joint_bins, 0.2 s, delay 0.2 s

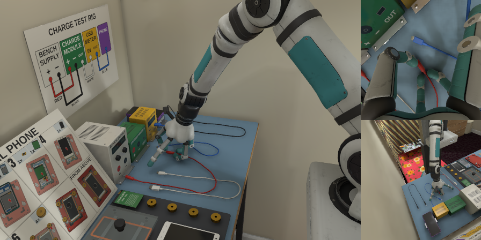R joints 34 41 102 33 22 117, 616 -300 8, 34 -1 -94, -94 0 -34, 30, tips 0 -23 133, 113 -37 129, 13 18 132, -14 19 133, -113 -36 129. Torso joints 647. Base. Camera 272 520 647, 30 -81 -50, -94 -33 -4

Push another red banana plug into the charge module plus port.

128 128 128 128 128 128 48 128 128 128 128 128 128 128 128 128 128 128 128 128 128 128 128 128 128 128
